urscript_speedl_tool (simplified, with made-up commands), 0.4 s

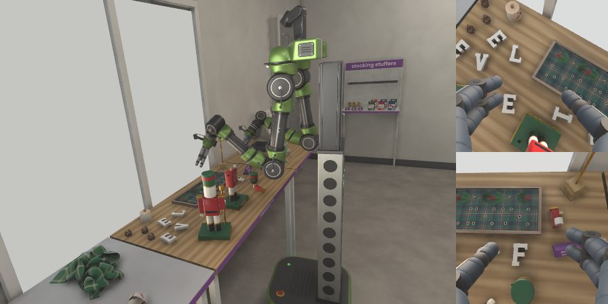R 35 533 1787, -53 82 22, 38 0 92, 82, tips 0 -50 145, 12 49 146, -12 49 146. L -186 471 1407, -47 88 -1, 4 3 100, 72, tips 0 45 145, 12 -44 147, -12 -43 147. Base. Camera 1597, -3 30 95, 100 9 0

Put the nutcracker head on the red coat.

right: speedl(in_tool([0.000, 0.001, -0.001, 0.00, 0.00, 0.00]), a=5)
right: rq_move(88)
right: set_thumb([0.000, 0.000, 0.000])
right: set_index([0.000, 0.000, 0.000])
right: set_middle([0.000, 0.000, 0.000])
left: speedl(in_tool([0.000, 0.000, -0.001, 0.00, 0.00, 0.00]), a=5)
left: rq_move(109)
left: set_thumb([0.000, 0.000, 0.000])
left: set_index([0.000, 0.000, 0.000])
left: set_middle([0.000, 0.000, 0.000])
set_base([0.107, 0.031, -0.184])
